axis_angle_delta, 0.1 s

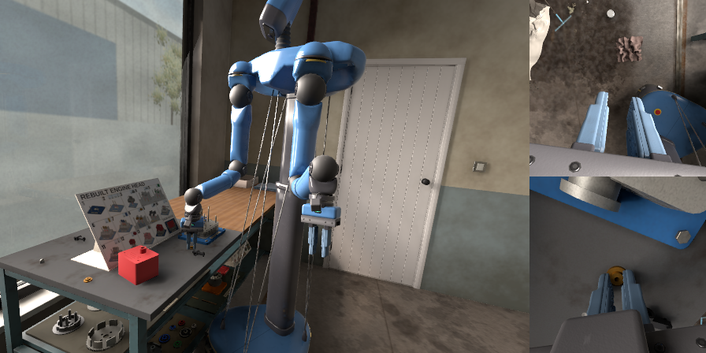R 363 -129 16, 1 0 -100, -89 46 -1, 14. L 286 471 226, 10 14 -98, 26 -96 -11, 24. Base. Camera 836 831 527, -66 -73 -17, -75 66 8

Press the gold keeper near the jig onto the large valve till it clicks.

right position: 0.0 0.0 0.3; gripper: 0.0
left position: 0.0 0.0 0.0
base: 0.0 0.0 0.0
